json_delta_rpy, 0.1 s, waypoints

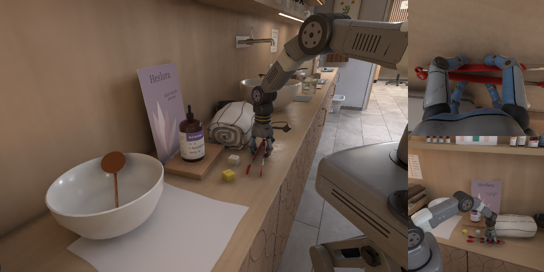R 503 85 15, 5 -3 -100, -20 98 -4, 47, tips 0 -31 123, 30 0 122, 0 29 122, -32 0 123. Camera -199 458 407, 90 -19 -38, -22 -97 -5

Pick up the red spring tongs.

{"arm": {"position": {"x": -4.9, "y": 1.1, "z": 10.0}, "rotation": {"roll": 0.3, "pitch": 0.4, "yaw": -0.5}, "grip": 0.34, "thumb": {"thumb_x": 0.0, "thumb_y": 0.2, "thumb_z": 0.0}, "index": {"index_x": -3.8, "index_y": 0.0, "index_z": -1.2}, "middle": {"middle_x": 0.0, "middle_y": -3.6, "middle_z": -1.3}, "ring": {"ring_x": 0.3, "ring_y": 0.0, "ring_z": 0.0}}}
